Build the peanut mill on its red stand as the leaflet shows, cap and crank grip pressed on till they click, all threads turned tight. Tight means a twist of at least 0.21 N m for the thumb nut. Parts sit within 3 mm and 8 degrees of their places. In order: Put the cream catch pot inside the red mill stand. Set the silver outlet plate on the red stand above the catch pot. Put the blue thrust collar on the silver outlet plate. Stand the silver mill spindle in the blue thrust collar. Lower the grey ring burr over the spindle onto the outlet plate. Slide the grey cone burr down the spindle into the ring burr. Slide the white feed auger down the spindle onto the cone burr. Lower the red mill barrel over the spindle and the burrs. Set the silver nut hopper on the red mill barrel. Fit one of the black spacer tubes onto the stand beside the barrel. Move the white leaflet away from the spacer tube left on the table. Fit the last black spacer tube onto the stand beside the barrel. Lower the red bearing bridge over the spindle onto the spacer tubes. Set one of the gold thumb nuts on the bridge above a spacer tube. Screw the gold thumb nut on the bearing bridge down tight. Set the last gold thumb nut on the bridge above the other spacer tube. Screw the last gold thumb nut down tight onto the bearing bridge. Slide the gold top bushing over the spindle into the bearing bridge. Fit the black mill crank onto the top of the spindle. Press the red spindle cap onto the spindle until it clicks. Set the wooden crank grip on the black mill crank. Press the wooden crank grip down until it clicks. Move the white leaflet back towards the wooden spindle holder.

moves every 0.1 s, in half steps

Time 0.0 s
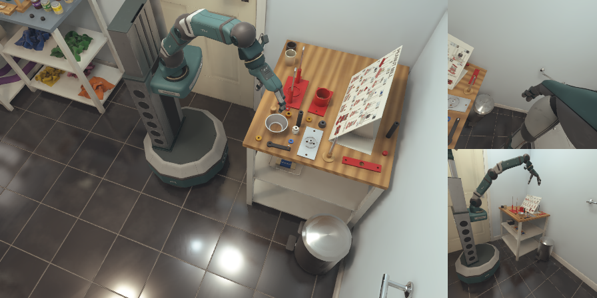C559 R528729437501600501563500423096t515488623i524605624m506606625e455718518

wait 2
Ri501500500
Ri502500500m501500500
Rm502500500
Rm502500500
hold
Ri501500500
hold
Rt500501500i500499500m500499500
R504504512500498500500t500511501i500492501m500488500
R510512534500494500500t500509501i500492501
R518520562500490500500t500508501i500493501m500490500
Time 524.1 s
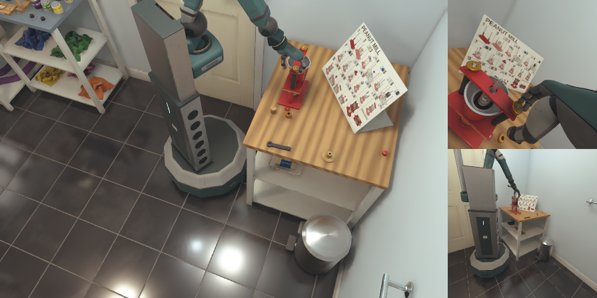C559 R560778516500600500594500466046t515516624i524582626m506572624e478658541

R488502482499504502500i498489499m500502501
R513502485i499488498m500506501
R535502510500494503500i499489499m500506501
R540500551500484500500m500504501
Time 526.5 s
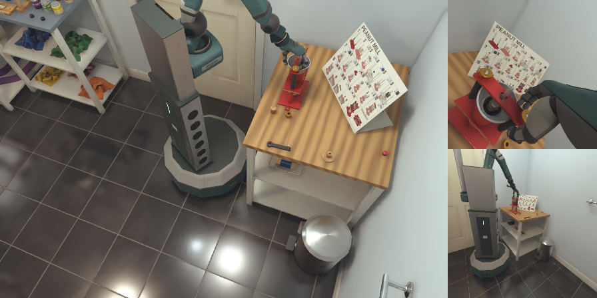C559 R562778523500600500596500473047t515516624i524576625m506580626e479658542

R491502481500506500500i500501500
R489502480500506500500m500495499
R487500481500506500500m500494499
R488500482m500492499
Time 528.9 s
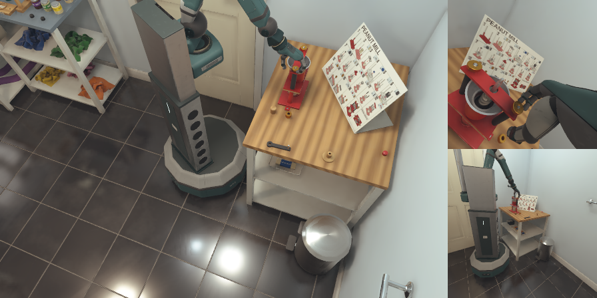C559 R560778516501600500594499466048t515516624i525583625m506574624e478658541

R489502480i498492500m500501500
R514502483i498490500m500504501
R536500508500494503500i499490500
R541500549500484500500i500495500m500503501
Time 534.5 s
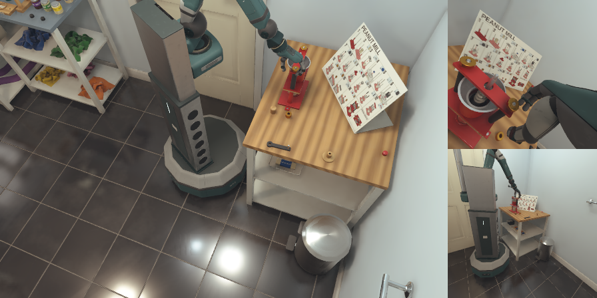C559 R560779513500600500593500464045t515516624i523575625m506575625e479658540

R541500549500484500500
R521500564500482500500i501502500
R489500546i501504500m500501500
R477500515
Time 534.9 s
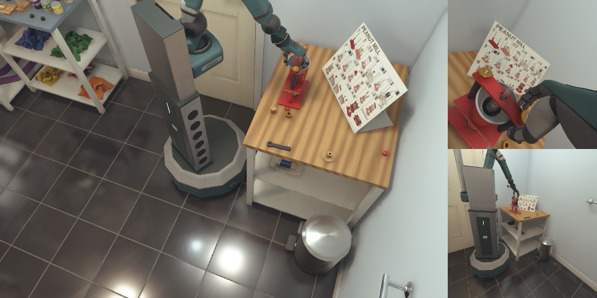C559 R563779523500600500596500473046t515516624i524576625m507578625e480659542

R483498493501504498500
R491500481502506501500i500501501
R489500480502506501500m499496500
R487500481500506500500m498494499
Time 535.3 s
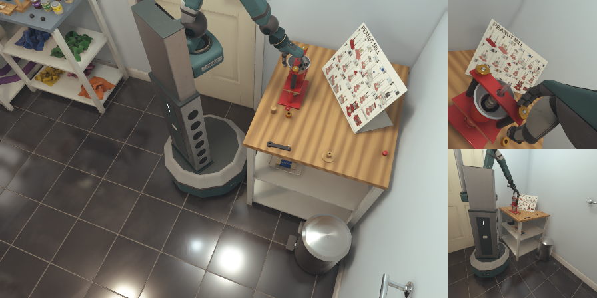C559 R561779520500600500595500470049t515516624i524577626m508583626e479658542

R488502482500506500500m498492499
R491502479m498490498
R490502476499506502500m498489498
R484500474500508500500i499497499m499490498
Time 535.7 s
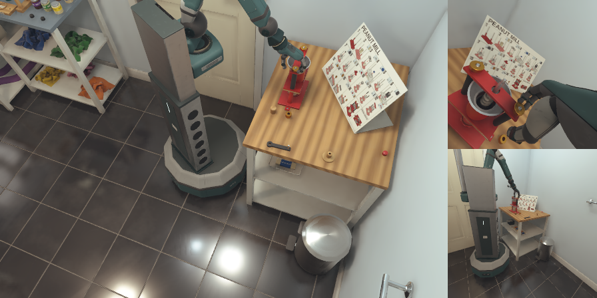C559 R560779517500600500595500467049t515516624i525582626m505576625e479658541

R477500474502508501500i498494499m500493499
R489500477500506500500i498492499m501498500
R516502482i498489499m501504501
R536502508500494500500i499490499m501505501
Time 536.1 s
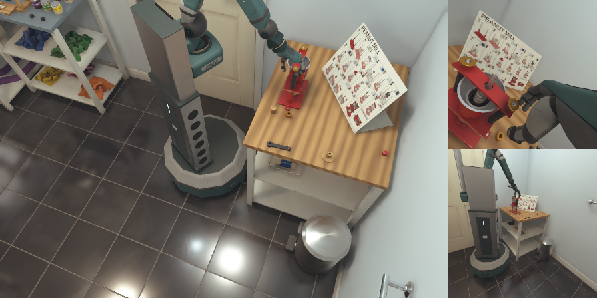C559 R561779513501600500593499464044t515516624i523576625m506574625e479658540

R541500549499484502500i500496500
R528498561500482500500i500502500m500502500
R511498540i501504501
Rm500501500
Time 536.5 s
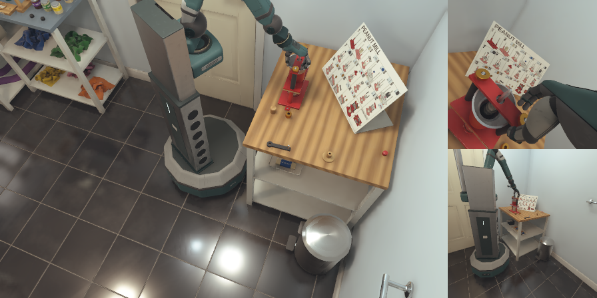C559 R565779522500600500596500473046t515516624i524576625m506577625e482659542

hold
hold
hold
R485500504
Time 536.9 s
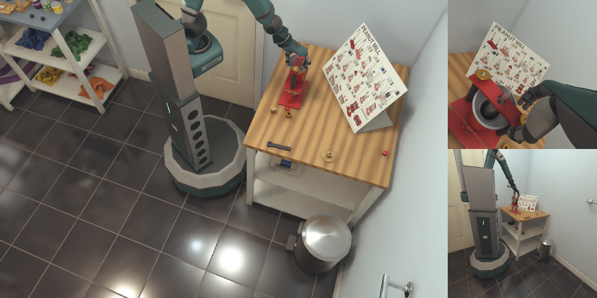C559 R565779522500600500596500473047t515516624i524577626m506577625e482659542

R474500506
R475500497500502500500
R486500485500504500500
R491502479500506503500
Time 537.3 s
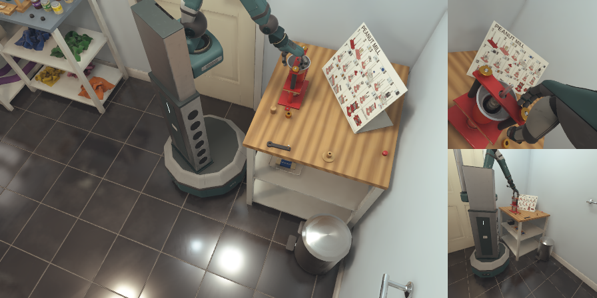C559 R562779522500600500596499471049t515516624i524577626m508582626e479658542

R488500479502506501500m499495500
R487500481500506500500m498493499
R490500483500504500500m498491499
R492502477499506502500m498489498
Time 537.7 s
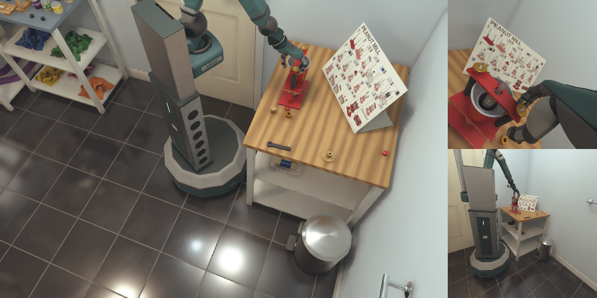C559 R561779519500600500595500469050t515516624i525580626m506582626e479658542

R490502473502506501500i498497499m499489498
R481500474500508500500m500491498
R479500478500508500500i497493499
R501500481i498491499m501502500
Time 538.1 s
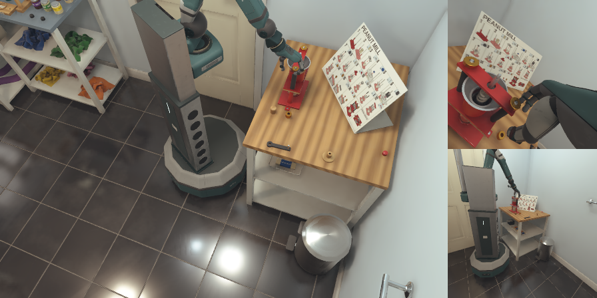C559 R558779514501600500593500464046t515516624i523582625m506571624e478658541

R529500491499498502500i499489499m501505501
R542500527499488502500m501505501
R534500563500482500500i501500501m500503501
R504500560500486500500i501503501
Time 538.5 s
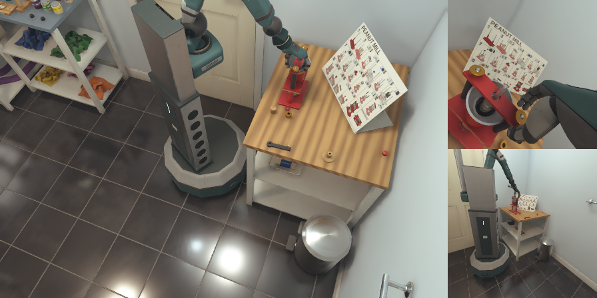C559 R565779521500600500596500472045t515516624i523574625m507577625e481659541

R480500532i501504501
R477500501500502500500
R488500486500506500500
R491500481500506500500
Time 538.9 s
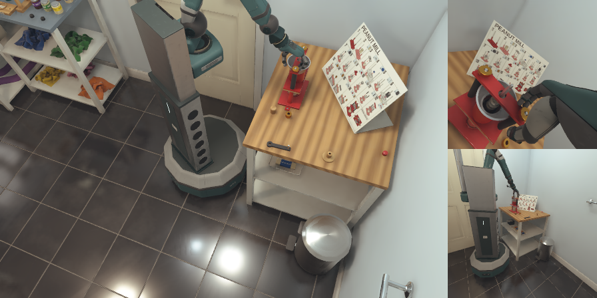C559 R562779521500600500596500471049t515516624i524577626m508582626e479658542

R488500479500506500500m499495499
R487500481500506500500m498493499
R488500482502506501500m499491499
R491500479502506501500m499490498
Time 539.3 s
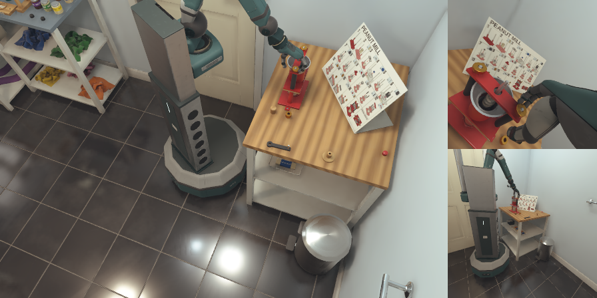C559 R561779519500600500595500468051t515516624i525580626m507582626e479658542

R489500475500506500500i499497499m499489498
R481502474500506500500i498495499m499491498
R480502476500506500500i497492499
R501500481i498490499m500502500
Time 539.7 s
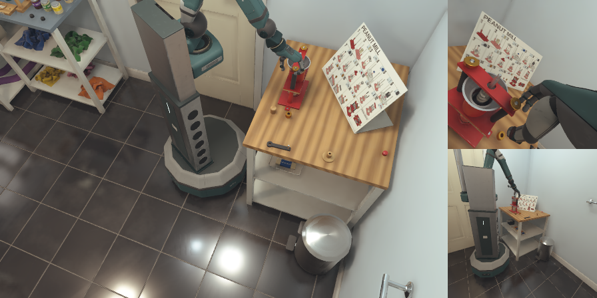C559 R558779514500600500593499464046t515516624i523582625m505572624e478658541

R527500490i498489499m501505501
R539500528500490503500i500492500
R534500563499482502500i500500501
R506498558498484499500i501503501
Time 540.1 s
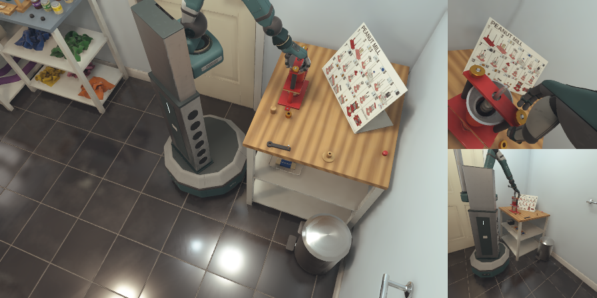C559 R565779521500600500596500472044t515516624i523574625m506577625e481659541

R480500532i501504500
R477500501500502500500
R488500486502506501500
R491502481502506501500
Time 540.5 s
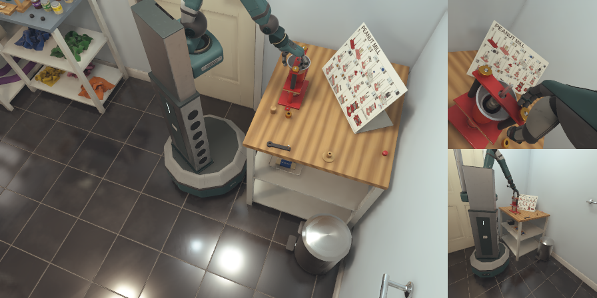C559 R562779522500600500596500471048t515516624i524577625m508581626e479658542

R488500479500506500500
R488500479500506500500m498494499
R489500480500506500500m498491499
R491502479500506500500m498490499
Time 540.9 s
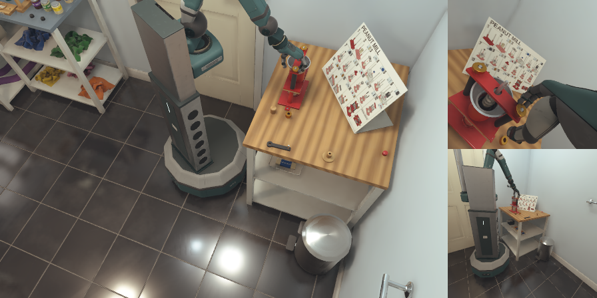C559 R561779518501600500595499468050t515516624i525580625m506582626e479658542

R489502475502506501500m499490498
R481500474502508501500i498496500m500492498
R480500476500508500500i497493500
R501500481500504500500i498491500m501502501
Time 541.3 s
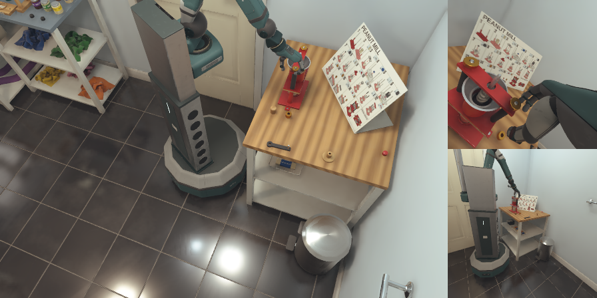C559 R558779514501600500593500464047t515516624i524582626m506572624e478658541

R527500490499498502500i498489499m501505501
R540500526499488502500i499492499
R532500562500482500500i500499500
R504500560500486500500i501503500
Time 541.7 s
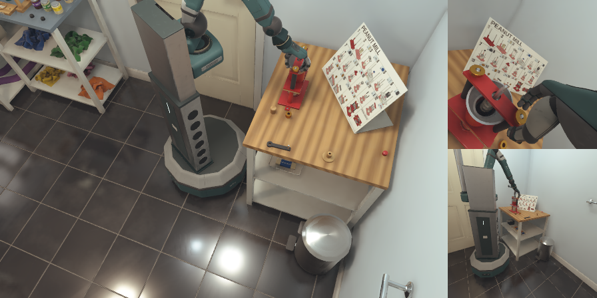C559 R565779521500600500596500472045t515516624i523574625m507577625e481659541

R480500532
R479500502501502498500i501503500
R488500486501506498500
R491500481500506500500
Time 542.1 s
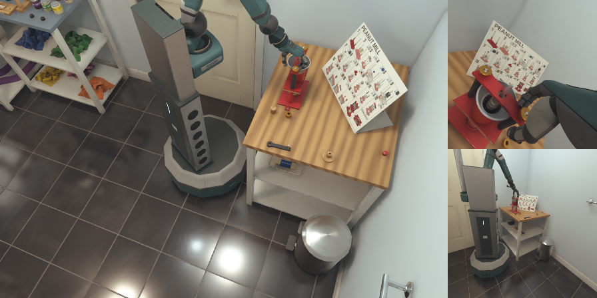C559 R562779522500600500596499471049t515516624i524577625m508582626e479658542

R488500479499506502500m498495499
R488500479m498493499
R489500480502506501500m498491499
R491500479502506501500m499490499
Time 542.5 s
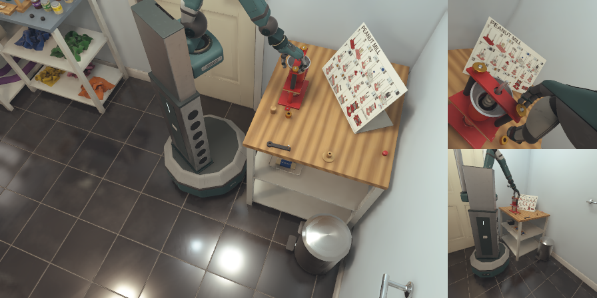C559 R561779518500600500595500468050t515516624i525580625m506582626e479658542

R489500475500508500500i499497500m499490499
R481500474500508500500i498495500m500491498
R476502478i497493500m500495499
R480502486499504502500i498491500m500502500
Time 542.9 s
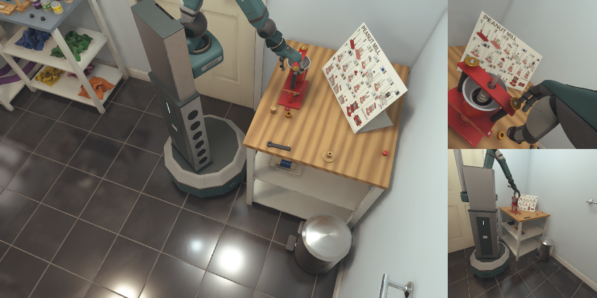C559 R558779514500600500593500464047t515516624i523583626m506572624e478658541

Ri498488499m500505501
Ri500489499
Ri500489499
R500500500i500489499
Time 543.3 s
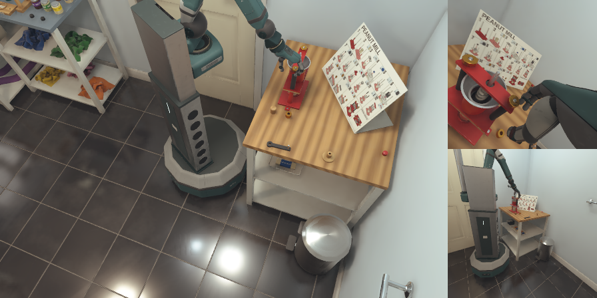C559 R557779513500600500593500464048t515516624i523580626m506577625e477658541

R517500497i500489499
R534500497500498500500
R535502513500494500500
R527502531499488502500t500505500i500498500m501496500
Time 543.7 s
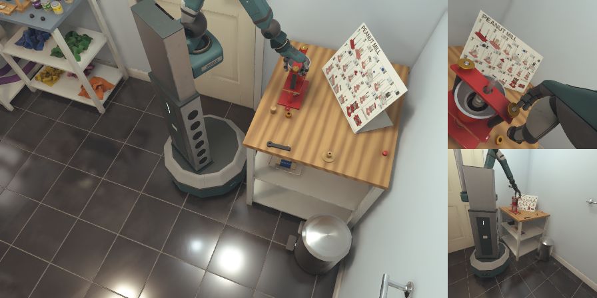C559 R563779515500600500594500466043t515516624i523570625m506577625e481659540

R514500529495482504500i501503500
R506500516488478506500i501504501
R503500507484474506500t501505499i500499500m500498499
R501500506482474504500t501511498i499494499m499495499
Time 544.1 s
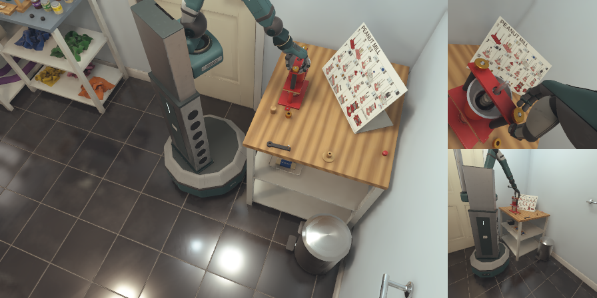C559 R564779517497600491598502482035t515522624i524571625m507572625e482659541

R501500506483474503500t500503500i500499500m500499500
R499502504482474502500t500497501m500501501
R499502504482474502500
R499502504480474501500i500503501
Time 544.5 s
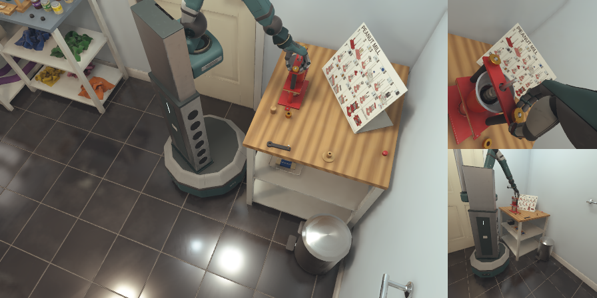C559 R564779518498597478600502501034t515522624i524570625m507572625e482659541

R498502506480474501500
R498504506481474499500i501503501
R498504503488484499500i501503500
Ri501503500
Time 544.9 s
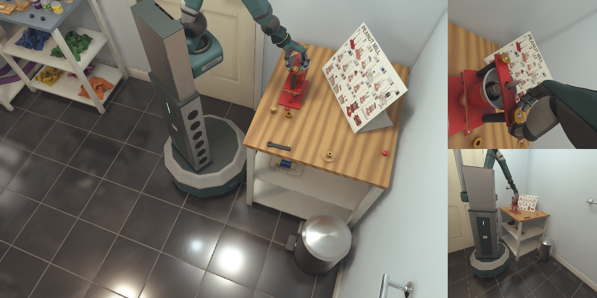C559 R564779518504594467599501515036t515521624i523571625m507572625e481659542

R500504500499498502500i501503500
R500504500t500505500i501497501m500495500
hold
Rt500505500i501496500m500495500
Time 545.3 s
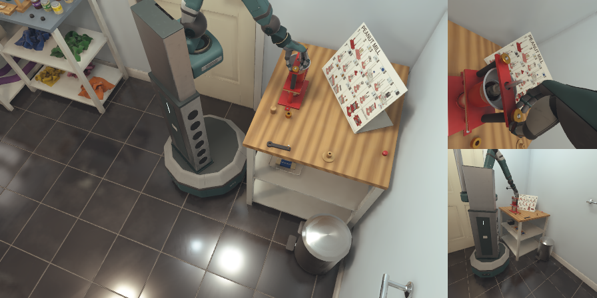C559 R564779518504594467599501515029t515525624i523570626m507568625e481659542

Rt500504500i500494500m500495500
Rt500499500i500493500m500495500
Rt500499500i500494500m500499500
Ri500493500
Rt500501499i500497499m500498499
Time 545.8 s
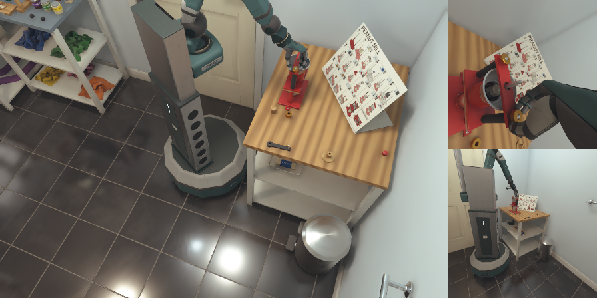C559 R565779518504594467599501515026t515524625i524564626m507566626e481659542

Rt501517496i499491497m499491497
Rt503531489i498484494m499484493
R496506499502504501500t505540482i497479491m499480490
R497504498510514503500i497480492
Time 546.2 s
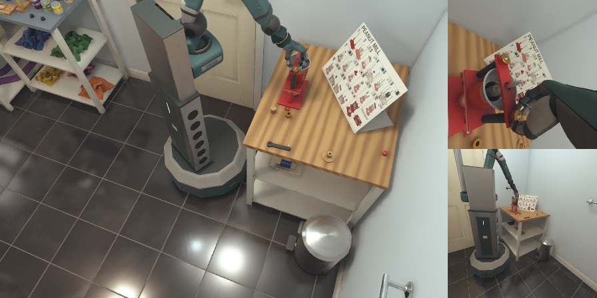C559 R564779518504595468599501514020t514528624i524563625m506563625e481659542

R499504494519524504500t505538483i497480492
R499504494522530503500
R499506494523532502500t507536484m499480491
R499508494523532499500
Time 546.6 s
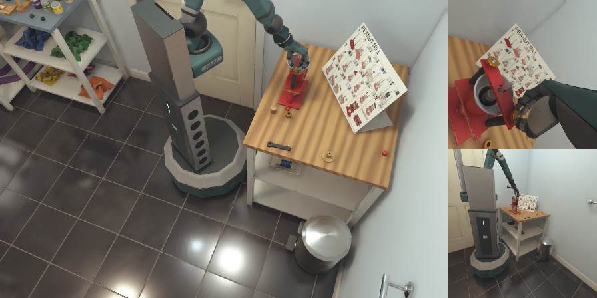C559 R565778518497598483600502494011t510536621i525561625m507564625e481659542

R497510493523532499500
R496510495521532498500
R496510495521532498500
R495512494521532495500
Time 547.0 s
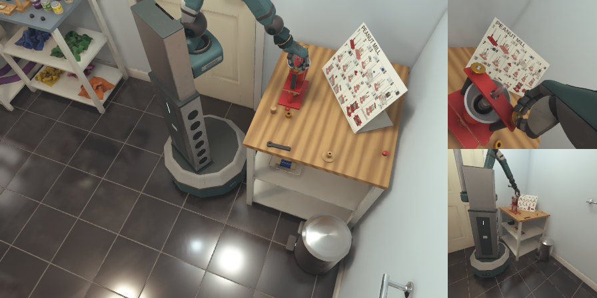C559 R565778518498600497596501474010t509536622i525558624m507563625e481659541

R493512495521532495500
R493512495521532495500
R493514495520532492500
R492514497521532491500
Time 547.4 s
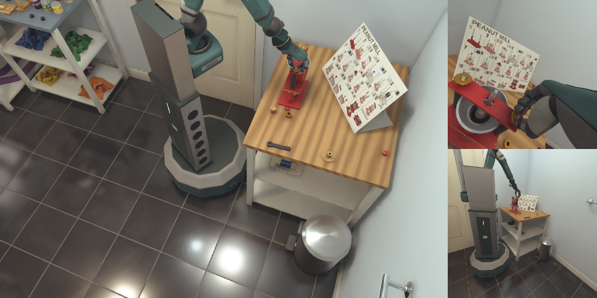C559 R565778517504599510589501454010t508536621i525558624m507564625e481659541

R492514497521532491500
R492514497520532489500
R494516498520530489500
R496516499513520492500
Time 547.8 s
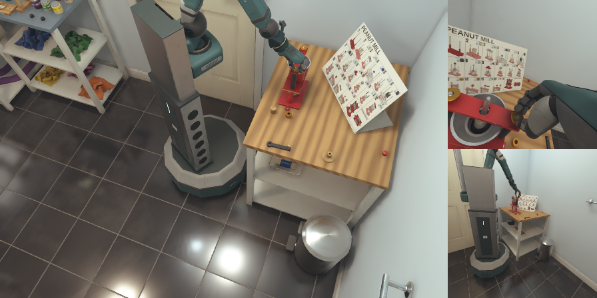C559 R564777517515597520578501438010t508537621i525558624m507564625e480659540

R497516500507510497500
hold
hold
R498510503t510528487i496485493m498481490
R498504503t509518493i498493496m499488494
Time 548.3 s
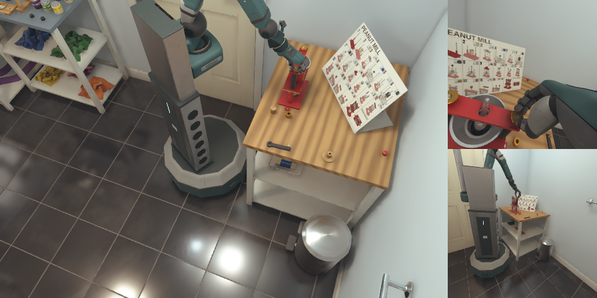C559 R564777517515597521577501437010t509537621i525558624m507564625e480659540

Rt507497501i499507500m499502498
Rt507481503i500517501m500512500
R499510502495492504500t507478504i500519502m500514501
R502516501489482509500t506476503i500513501m500512501
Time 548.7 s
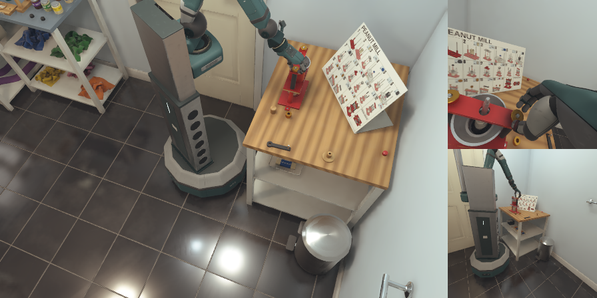C559 R564778517514597520579502438035t514524624i524573625m506574625e480659540

R503512502485476511500t502490500m500504500
R502504501484474508500t500499500
R502500504484474508500
R502500504484474508500
